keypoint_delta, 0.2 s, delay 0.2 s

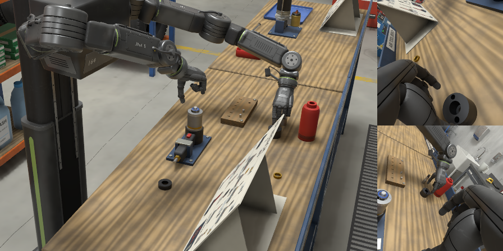R 37 670 1377, 11 98 14, 82 -17 54, 38, tips 12 5 104, 13 73 106, 6 36 62, -8 34 55, -18 33 50. L 330 860 1592, 0 100 0, 33 0 94, 39, tips 12 -4 105, 12 -75 105, 6 -36 62, -8 -34 55, -18 -33 50. Base. Camera 920, 2 49 87, 100 -4 0

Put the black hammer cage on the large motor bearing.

R500500500497501498504500502t500500500i500500500m500500500r500500500l500500499 L498533500503500505501501496t500500500i500500500m500500500r500500499l500500500 B500500500
